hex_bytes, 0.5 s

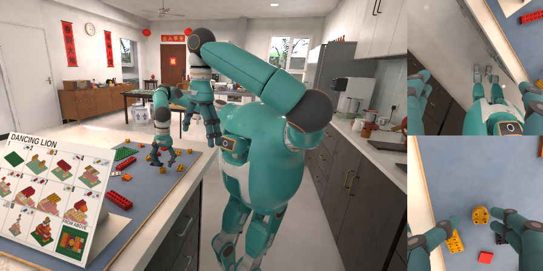R -172 438 906, -1 100 1, -96 -1 28, 44, tips 0 -31 145, 12 30 147, -12 30 147. L -7 180 572, 0 100 0, -57 0 82, 126, tips 0 75 145, 12 -74 147, -12 -74 147. Base. Camera 502, 1 31 95, 100 -4 0

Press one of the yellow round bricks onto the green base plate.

7D5818802800800800A5D800800800800800800800800800800800800800800800000800800800800800800800800800800800800
